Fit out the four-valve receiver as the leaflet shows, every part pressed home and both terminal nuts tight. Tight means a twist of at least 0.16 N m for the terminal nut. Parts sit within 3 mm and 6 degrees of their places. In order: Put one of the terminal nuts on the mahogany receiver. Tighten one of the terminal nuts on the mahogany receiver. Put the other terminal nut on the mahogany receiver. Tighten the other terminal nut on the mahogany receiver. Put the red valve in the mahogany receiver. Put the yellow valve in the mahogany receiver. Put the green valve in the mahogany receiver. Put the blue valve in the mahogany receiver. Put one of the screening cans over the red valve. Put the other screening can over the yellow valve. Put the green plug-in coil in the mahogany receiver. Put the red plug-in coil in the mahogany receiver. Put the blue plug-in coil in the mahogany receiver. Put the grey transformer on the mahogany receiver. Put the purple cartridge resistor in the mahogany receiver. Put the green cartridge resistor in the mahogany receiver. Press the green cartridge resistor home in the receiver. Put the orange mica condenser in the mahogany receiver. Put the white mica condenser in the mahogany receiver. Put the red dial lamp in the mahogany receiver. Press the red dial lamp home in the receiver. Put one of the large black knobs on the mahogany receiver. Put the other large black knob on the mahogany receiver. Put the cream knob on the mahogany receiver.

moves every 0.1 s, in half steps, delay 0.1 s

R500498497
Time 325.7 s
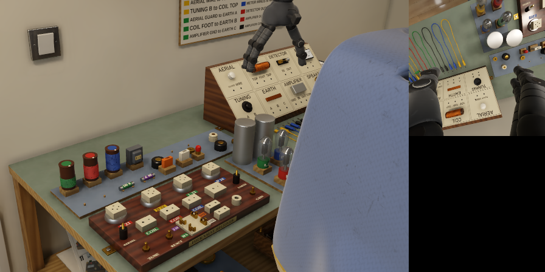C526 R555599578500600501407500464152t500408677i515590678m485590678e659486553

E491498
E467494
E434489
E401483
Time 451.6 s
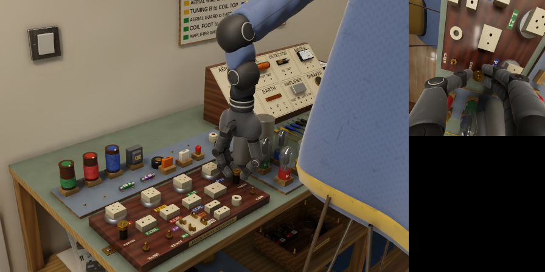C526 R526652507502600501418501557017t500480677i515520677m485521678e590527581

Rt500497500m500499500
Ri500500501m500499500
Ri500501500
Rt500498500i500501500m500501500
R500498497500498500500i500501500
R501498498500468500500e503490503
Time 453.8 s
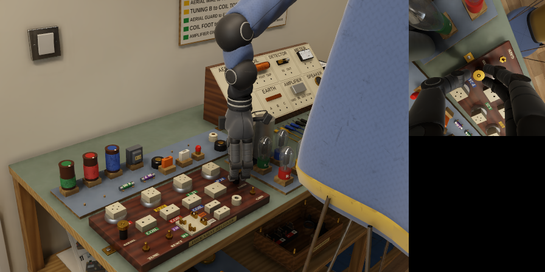C526 R525652509502600501514501401024t500476676i515522678m485523678e583516580

Rt500504500i500496500m500496500
hold
Rt500504500i500496500m500496500
Rt500504500i500501500m500496500
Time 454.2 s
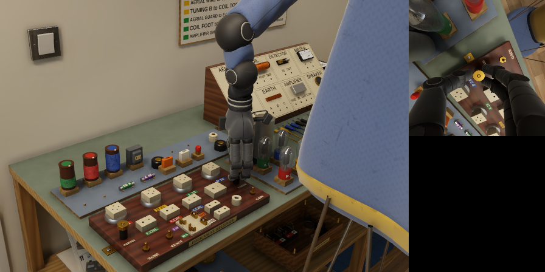C526 R525652509502600501514501401018t500479676i515520678m485520678e584516580

Rt500504500i500501500m500496500
Rt500504500m500496500
Rt500504498i500494498m500497498
Rt500512495i500488496m500490496
Rt500519491i500482494m500484494
Ri500485494m500485494
Rt500513494i500489496m500490496
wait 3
R501496498500506500500
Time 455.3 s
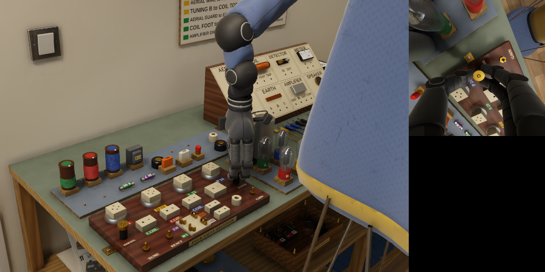C526 R525652509502600501514501401010t500483676i515518677m485516677e584516580

R501496498500522500500
R501496498500536500500t500514494i500488496m500489496e510504501
R503496497503542500500
R503496497503542500500
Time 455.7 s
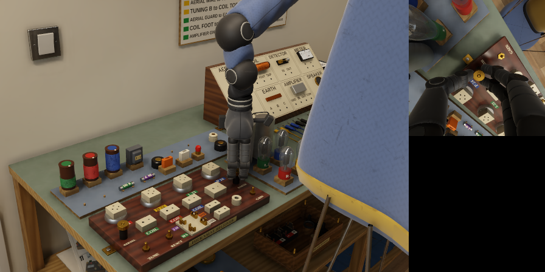C526 R525652509502600501499501400010t500484676i515518677m485516677e584517581

R503496497502540501500t500516493i500486495m500487495
R503496497502540501500i500487495
R503496497500540500500t500514494i500488496m500488496e506502500
R501496496501540498500t500516493i500487495m500487495
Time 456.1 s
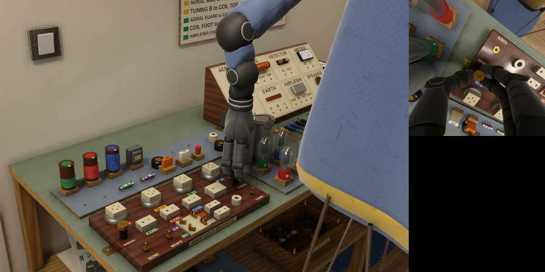C526 R526652509502600501465502406010t500484676i515518678m485516677e586519581

R501496496503542500500t500518492i500485494m500485494
R501496496502542501500t500520491i500484494
R501496496502540501500m500485494
R501496496500540500500t500516493i500488496m500488495
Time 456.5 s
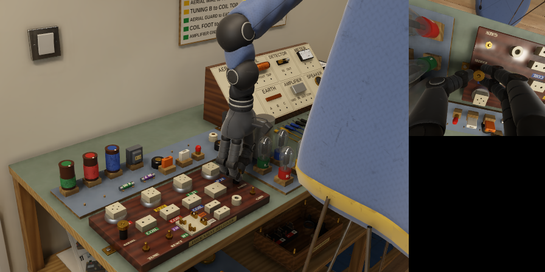C526 R526652509502600501438502422010t500484676i515517677m485516677e586520581

R501496496501540498500t500513495i500490497m500490496
R502496494503540500500e504504501
R502496494502542501500t500515494i500489496m500489496
R501496496502542501500t500517492i500487495m500487495
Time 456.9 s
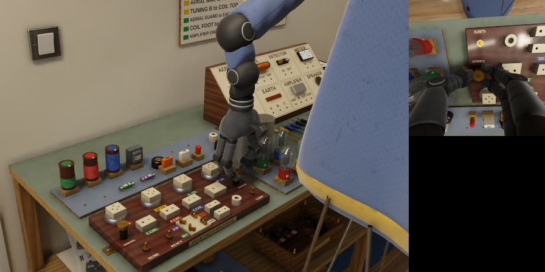C526 R526652509502600501419503441011t500483676i515518678m485516677e587521581

R501496496501540498500t500519491i500486494m500486494
R501496496501540498500t500520490i500485494m500485493e504504501
R500496494502540501500
R501496493502540501500m500485494
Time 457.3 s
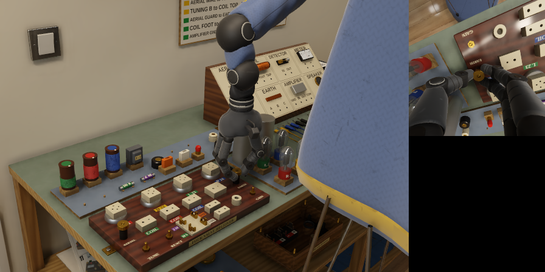C526 R526652508503600501404503473010t500483676i515517677m485515677e588523581

R501496493502540501500t500518492i500487495m500487495
R500496494500542500500t500520491i500485494m500485494e506502500
R500496494501542498500
R500496494503540500500
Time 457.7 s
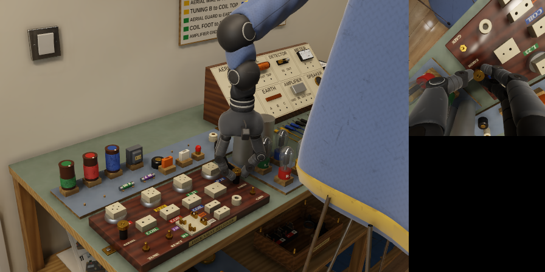C526 R526652508502600501400502504010t500483676i515517677m485515677e589524581

R500496494502540501500
R500496494502540501500
R500496494500540500500
R498496493500542500500
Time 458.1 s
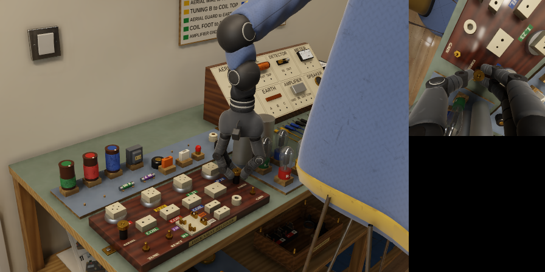C526 R526652508502600501406502533010t500484676i515517677m485516677e589526581

R498496493503540500500e503502503
R498496493503534500500
hold
R498496496500504500500
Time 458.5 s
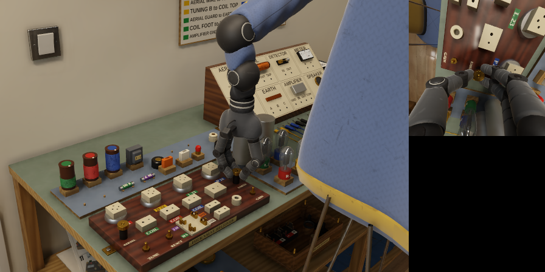C526 R526652507503600501418501558010t500484676i515517677m485516677e589527581

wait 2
Rt500512495i500491497m500490496
Rt500502499i500498499m500498499
Rt500499500i500501500m500501500
Rt500498500i500502500m500502500
Rt500497500i500503500m500503500
Rt500497500i500503500m500503500
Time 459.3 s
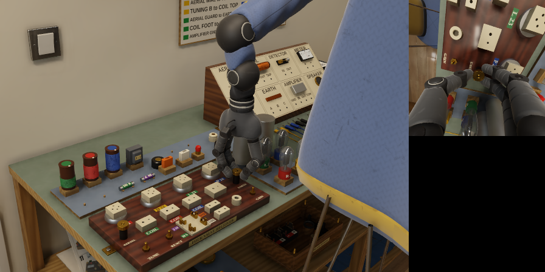C526 R526652507503600501419501558015t500481676i515519678m485518678e589527581

R500498497500500500500
Ri500501500
Ri500499500
Rt500499500i500499500m500501500
R500496497t500498500i500501500
Ri500501500m500501500
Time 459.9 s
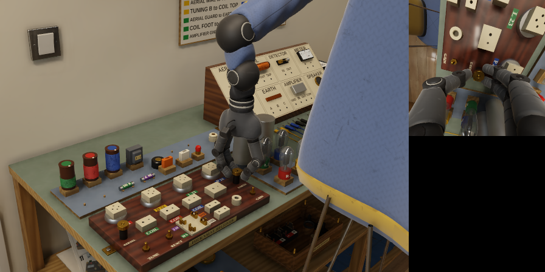C526 R526652507503600501419501558020t500478676i515521678m485521678e589527581

R500498497500486500500m500501500
R501498498500450500500
R502498501498418499500e502484504
R500498500497408500500
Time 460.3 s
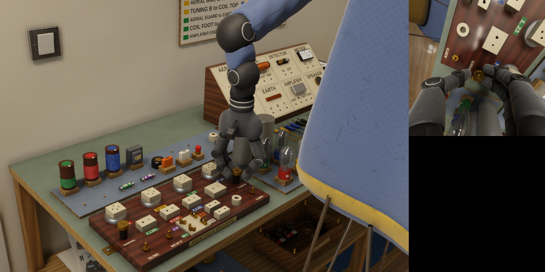C526 R526652507502600501407502536023t500477676i515522678m485522678e589527581

R500498500497408500500
R502496501498406499500e502486501
R499498502498406499500
R497498500498406499500e496480502
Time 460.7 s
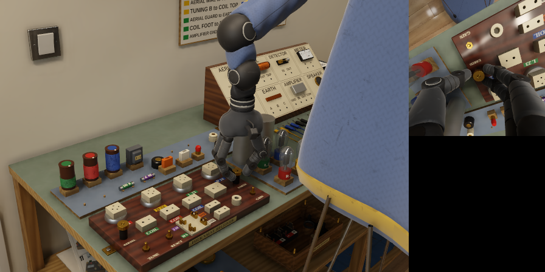C526 R526652508502600501406502467023t500476676i515522678m485522678e588523581

R497498500498408499500
R497496500498406499500
R498498499497406497500e496482502
R497498497496406499500
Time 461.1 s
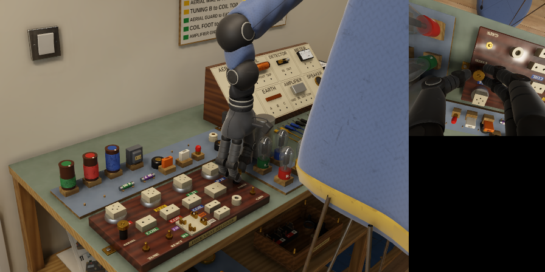C526 R526652509502600501450503414023t500476676i515522678m485522678e586520581

R494496498497404500500
R497496497498416499500e494484500
R500498497500452500500
R500498497500484500500
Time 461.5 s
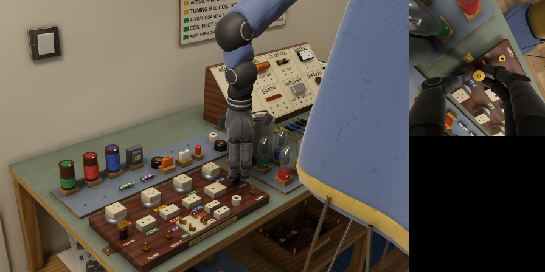C526 R525652509503600501511501401023t500476676i515522678m485522678e584516581

hold
hold
Rt500504500i500496500m500495500
hold
Rt500504500i500496500m500495500
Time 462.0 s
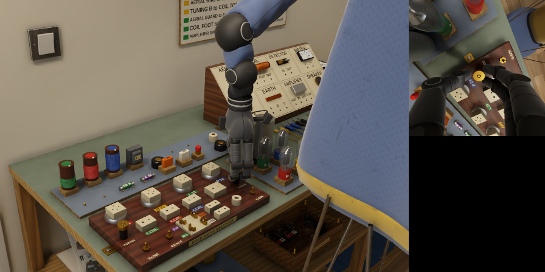C526 R525652509503600501514501401022t500477676i515522678m485522678e584516580

Rt500504500i500495500m500499500
Rt500504500i500501500
Rt500501499i500499499m500498499
Rt500508496i500492497m500491497
Rt500516493i500485495m500485494
Rt500513495i500488496m500487496
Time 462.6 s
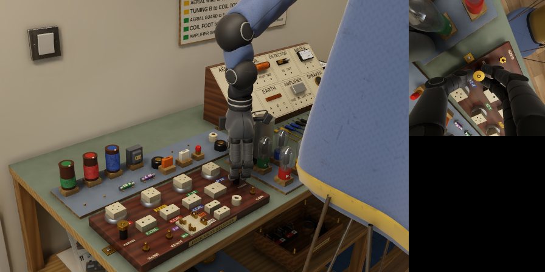C526 R525652509503600501514501401011t500483675i515517678m485517678e584516580

Rt500513495m500488496
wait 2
R500496497500506500500
R500496497502522501500
R501496498502534501500
R501496498502540501500
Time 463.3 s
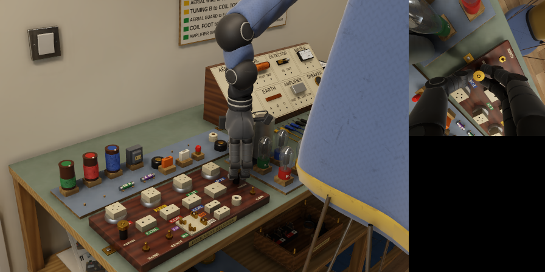C526 R525652509502600501507501400011t500483676i515517678m485517678e584516581

R500498497501540498500i500489496e506506502
R500498497501540498500t500515493i500487495m500486494
R500496497502540501500t500513494i500488496m500487495
R503496497502540501500t500515493i500487495m500486494e512504502
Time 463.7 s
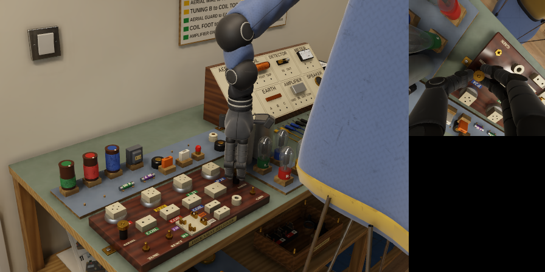C526 R526652509503600501477501403010t500483676i515517678m485517678e585518581

R503496497503542500500t500518492i500486494m500484493
R501496496503542500500t500519491i500485494m500483493
R501496496502538501500
R500496497500528500500
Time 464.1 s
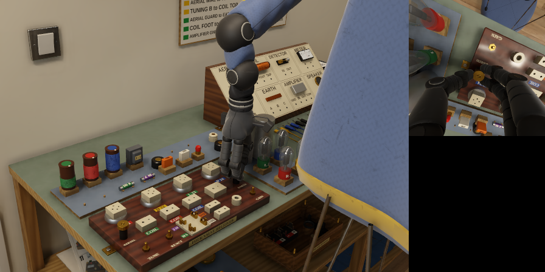C526 R526652509503600501449502414010t500483676i515516677m485517678e586519581

R500498497500498500500
R500498497
hold
hold
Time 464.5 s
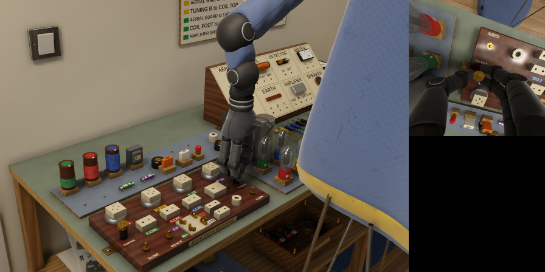C526 R526652509502600501445502417010t500483676i515516677m485517678e587520581

hold
R500498497500504500500
R500498497500508500500
R500496497502510501500
R500496497503510500500
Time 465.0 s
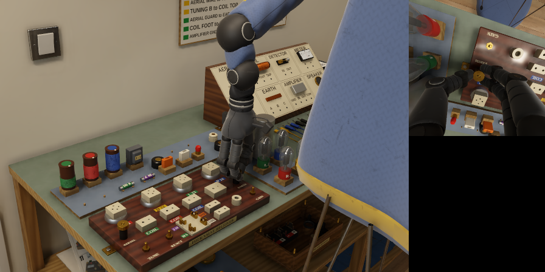C526 R526652509502600501443502418010t500483676i515516677m485517678e587520581

R500498497501510498500
R500498497500500500500
hold
hold
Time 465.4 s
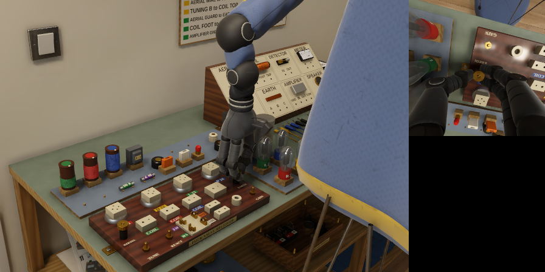C526 R526652509502600501440502420010t500483676i515516677m485517678e587521581

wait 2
Rt500515493i500489496m500486494
Rt500506498i500496499m500494498
Rt500499500i500501500m500501500
Rt500498500i500502500m500502500
Rt500497500i500503500m500503500
Rt500497500i500503500m500503500
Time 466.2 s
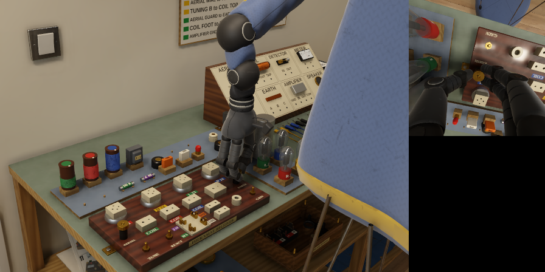C526 R526652509502600501440502420015t500481676i515518677m485519678e587521581

Ri500503500
Rt500499500
hold
hold
R504474498t500493500i500507500m500507500
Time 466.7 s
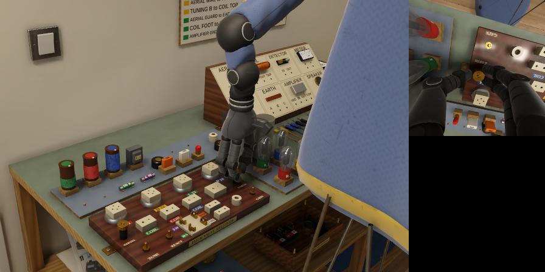C526 R526652509502600501440502420020t500478676i515521678m485522678e587521581

R511450499t500488500i500512500m500512499
R532430506500504500500m500510500
R554420514500508500500t500493500e574444521
R574416520499514502500e603438521
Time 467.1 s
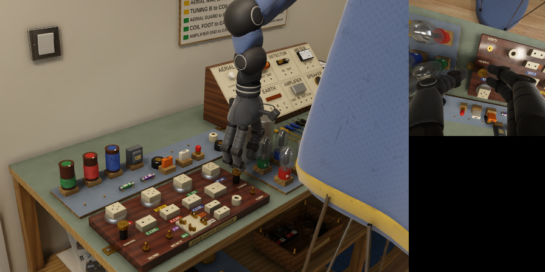C526 R531641510502600501438502421042t500467676i515532678m485532678e592515583

R589420525499518502500m500501500e622446516
R593436526500518500500e635462514
R590452523500516500500e633472507
R568478518498512499500e604486501
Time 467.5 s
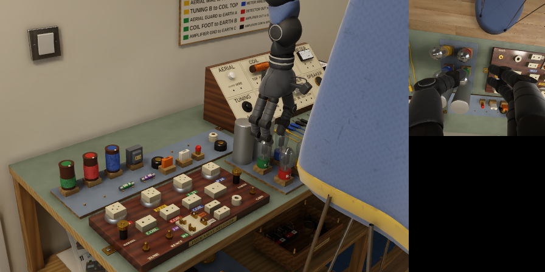C526 R550626515499600501429500429045t500465676i515533678m485533678e616503586

R543502510498508499500
R519506503
R507502498501500498500
R500498497
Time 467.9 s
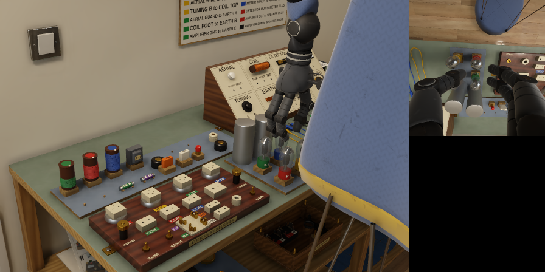C526 R558626518499600500426499433045t500465676i515533678m485533678e631502586

hold
hold
hold
hold
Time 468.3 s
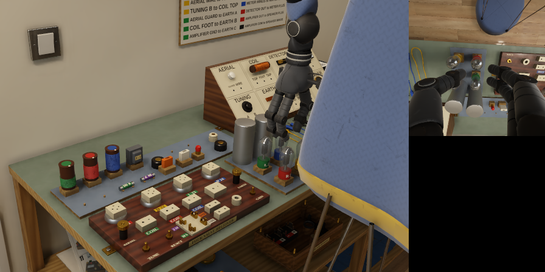C526 R558626518500600500426500433045t500465676i515533678m485533678e630502586

hold
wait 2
R503516497
R504538495
R504556495
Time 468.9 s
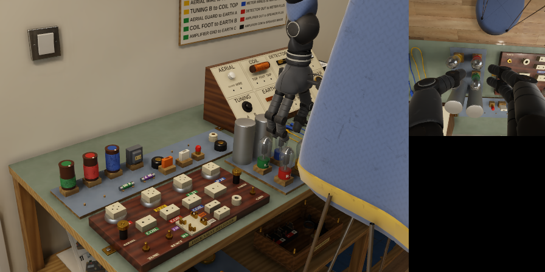C526 R558627518500600500426500433045t500465676i515533678m485533678e630503586

R504562495500500500500
R501554496
R500538497e507528498
R501518496e507510498
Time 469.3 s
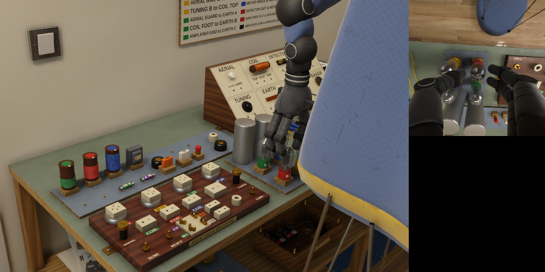C526 R559640518500600500426500433045t500465676i515533678m485533678e629513586

hold
hold
R500498497
Rt500503500i500497500m500496500
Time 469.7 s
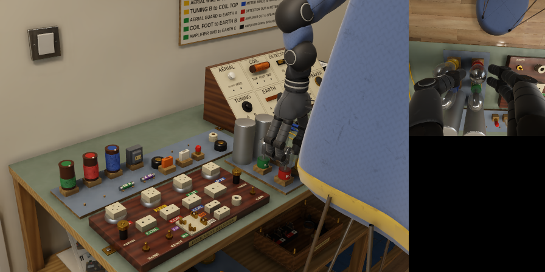C526 R559642517500600500426500433045t500465676i515533678m485533678e629514586

Rt500504500i500496500m500495500
Rt500504500m500495500
Rt500504501i500496501m500495500
Rt500504501i500496501m500495500
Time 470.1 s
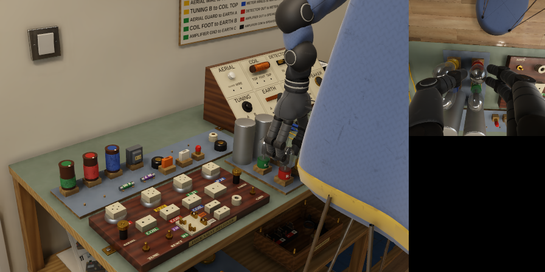C526 R559643517500600500426500433038t500469676i515530678m485529678e629514586

Rt500504500i500495500m500495500
Rt500501500i500494500m500499500
Rt500504499i500497499m500498499
Rt500509497i500495498m500495498
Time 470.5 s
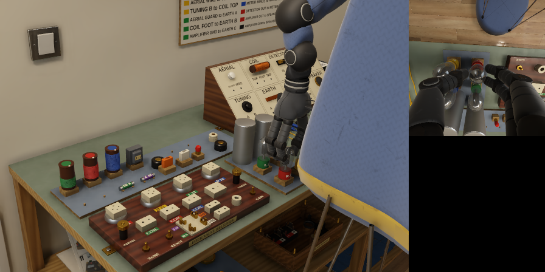C526 R559643517500600500426500433032t500471677i515526679m485526678e629514586

Rt500512496i500493497m500492497
R500496497t500509497i500494498m500494498
R498492496i500493498
R498488496m500494498
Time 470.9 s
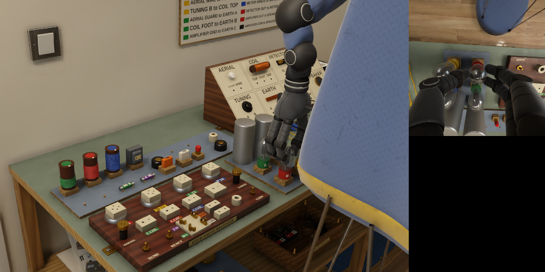C526 R559642517500600500426500433030t500473676i515526678m485525678e629514586

R500484497t500509497
R500482497m500493498
R500480497
R501480496t500510497i500492498
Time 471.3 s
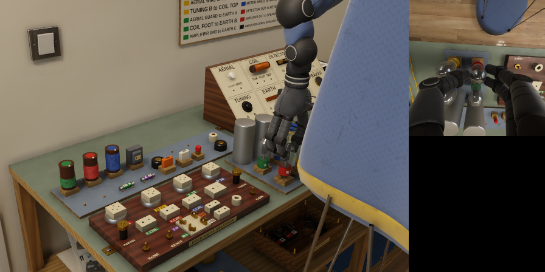C526 R559639517500600500426500433030t500473676i515526678m485525678e629512586

R500480497
R500482497m500492498
R500488497
hold
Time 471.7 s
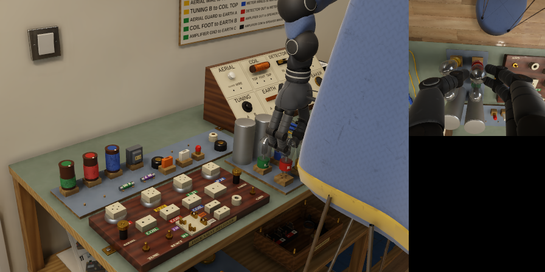C526 R559636517500600500426500433030t500473676i515526678m485525678e630510586

Rt500511497i500491498
hold
R497494495t500515495i500488496m500489497
R485480490t500526489i500479492m500480493
R469466481t500537482i500470488m500471488
R440458465t500537482i500470488m500471488
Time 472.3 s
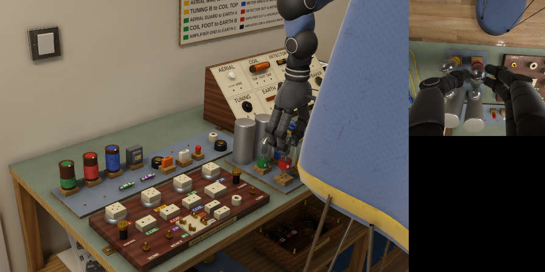C526 R558634517500600500426500433028t500474676i515526678m485524678e628509586

R414456454e387466494
R396460446m500471488e371468488
R389470443e368478480
R386482440e370490474
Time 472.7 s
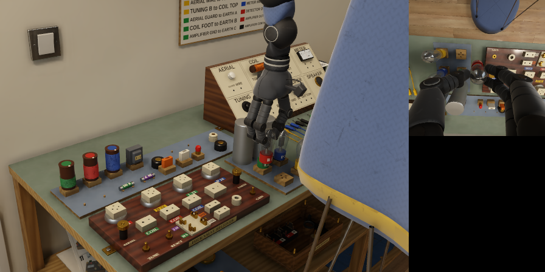C526 R541626509500600500426500433027t500475676i515526678m485524677e604503585

R388492440e380502469
R387496439499500502500e385506463
R387498439e390504460
R384498439e394506455
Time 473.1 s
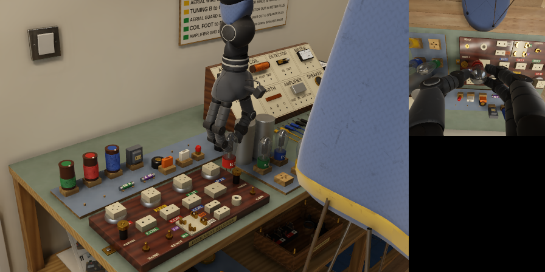C526 R516624496501600500426500433027t500475676i515526678m485524677e574501577

R387504439e398516448
R386502440499500502500e406514447
R386502440e408512441
R387500442e409492437
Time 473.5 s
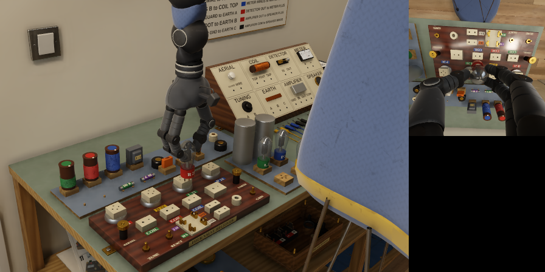C526 R490625484501600499426500433027t500475676i515526678m485524677e549503565

R393506441e410472430
R393504444e416476426
R402510449e431504436
R426514461e451518453
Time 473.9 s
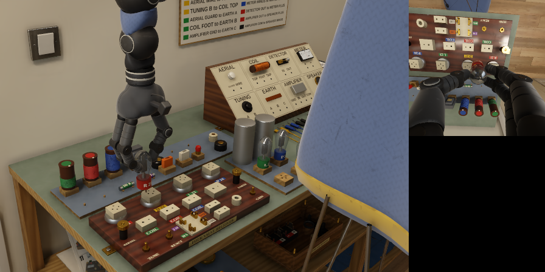C526 R466626472501600499426500433027t500475676i515526678m485524677e528499549

R451518474
R476514488
hold
hold
